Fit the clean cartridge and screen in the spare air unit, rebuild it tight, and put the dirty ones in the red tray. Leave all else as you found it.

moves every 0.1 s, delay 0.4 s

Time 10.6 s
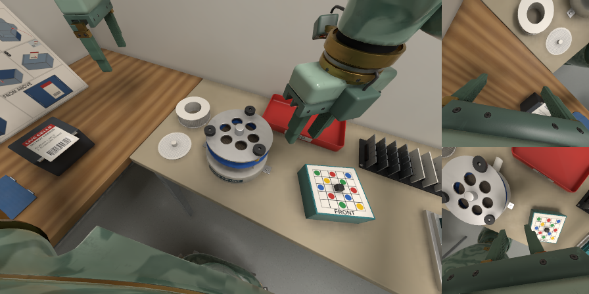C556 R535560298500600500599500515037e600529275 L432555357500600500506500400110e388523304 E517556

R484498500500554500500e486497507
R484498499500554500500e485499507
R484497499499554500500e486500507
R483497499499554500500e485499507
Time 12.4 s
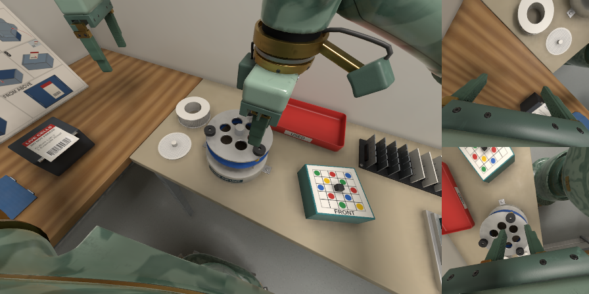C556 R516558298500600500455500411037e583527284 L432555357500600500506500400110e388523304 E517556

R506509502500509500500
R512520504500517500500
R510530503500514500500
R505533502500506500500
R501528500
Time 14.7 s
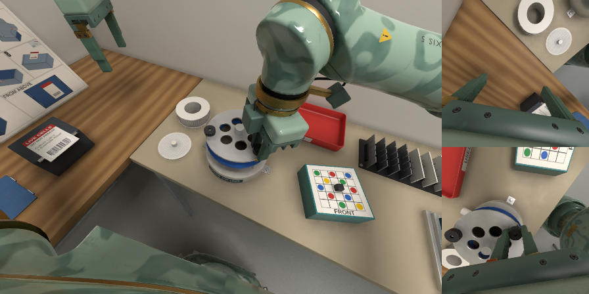C556 R520574299500600499526499403024e589532282 L432555357500600500506500400110e388523304 E517556

R500499500501439501500
R500499500501439501500
R500499500501439501500
R500499500501439501500e500492498
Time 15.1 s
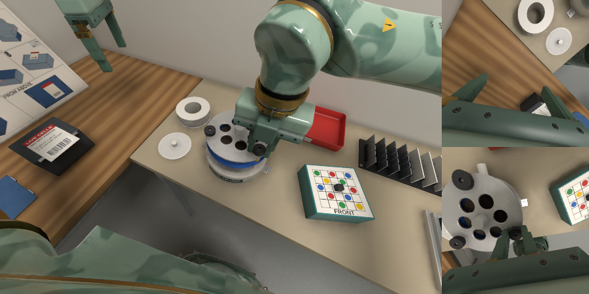C556 R520575299500600499596499470024e589525281 L432555357500600500506500400110e388523305 E517556

R500499500501440501500
R500499500501440500500
R501499500501440500500
R501499500501439500500
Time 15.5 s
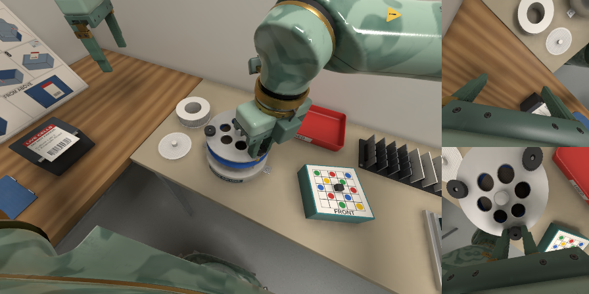C556 R520575299500600500583500556024e589519280 L432555357500600500506500400110e388523305 E517556

R501499500501439500500
R500499500501439500500
R500499500501439500500
R500499500501439501500
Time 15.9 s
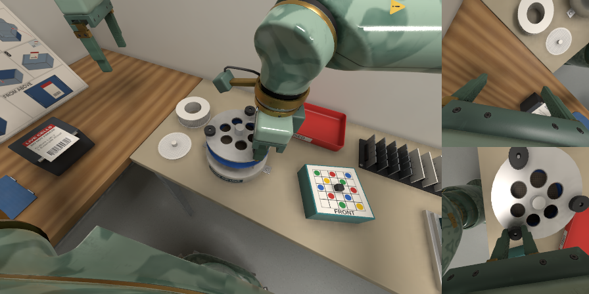C556 R520574299500600500509500600024e589515279 L432555357500600500506500400110e388523304 E517556

R500499500501439501500
R500499500501440501500
R500499501501439501500
R500499501501447501513
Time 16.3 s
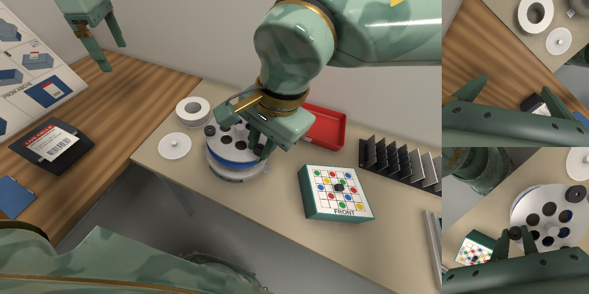C556 R520574299500600499427501569024e588511278 L432555357500600500506500400110e388523304 E517556

R500499501501488501500
R500499499500534500500
R500499499499556500500
R500500499500560500500e503511503
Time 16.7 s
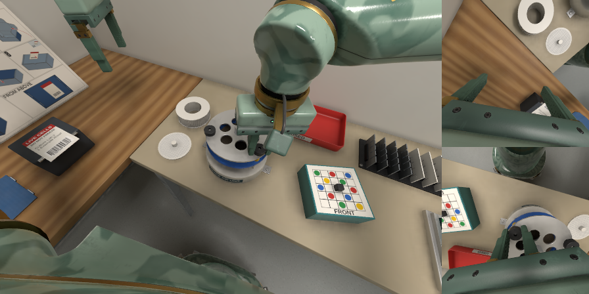C556 R520574299501600499401500487024e587508277 L432555357500600500506500400110e388523304 E517556

R500500500500560500500
R500500499500561500500
R500499499500561500500
R500499499500560500500
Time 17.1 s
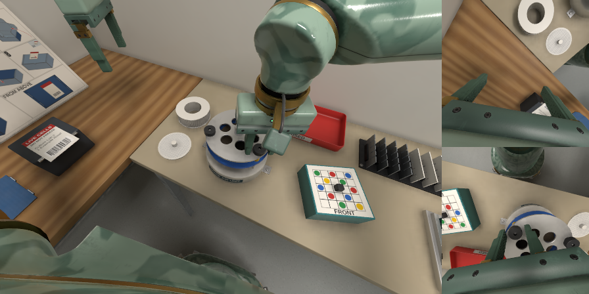C556 R520574299500600500400500501037e588508277 L432555357500600500506500400110e388523304 E517556

R500500499499560500500
R500500500500561500500
R500500499500560500500
R500499499500560500500
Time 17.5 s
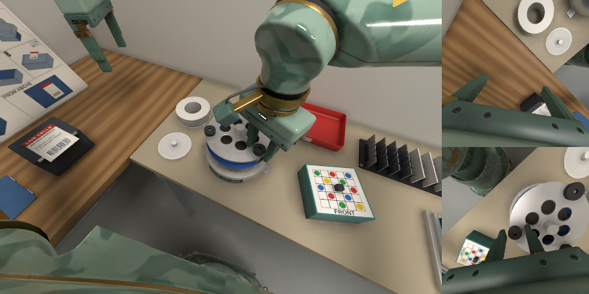C556 R520574299500600500438500578037e589512278 L432555357500600500506500400110e388523304 E517556

R500499499500561500500
R500500500500561500500e501514503
R500500500499561500500
R500500499499561500500
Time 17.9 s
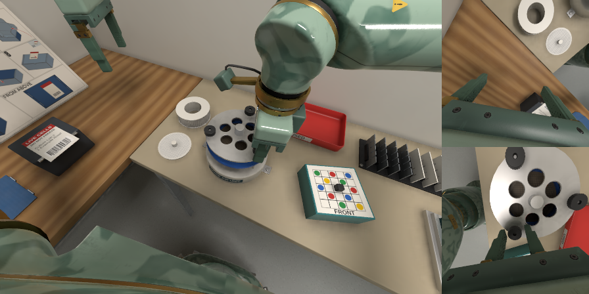C556 R520574299500600500533500595037e589516279 L432555357500600500506500400110e388523304 E517556

R500500499500560500500
R500500499500561499500
R500499500499561499500
R500499500499561500500e498517503
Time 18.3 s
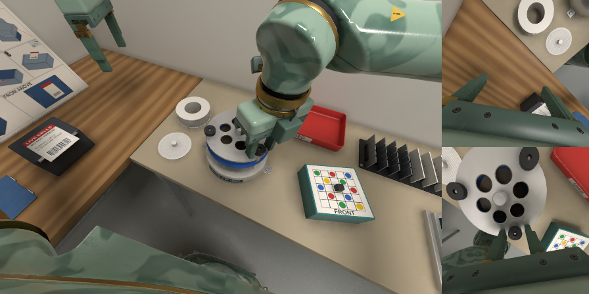C556 R520574299500600500594500533037e590521280 L432555357500600500506500400110e388523304 E517556

R500500499500561500500
R500500499500561500500
R500500499500561500500
R500500499499561499500
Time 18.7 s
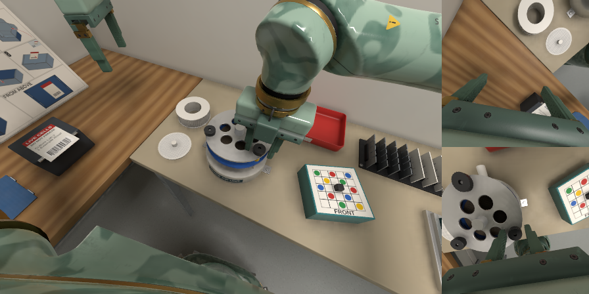C556 R520574299500600500585500448037e589526281 L432555357500600500506500400110e388523304 E517556

R500500499499561499500
R500499500500553500472
R500499500500511500500e500506500
R500500500500465500500
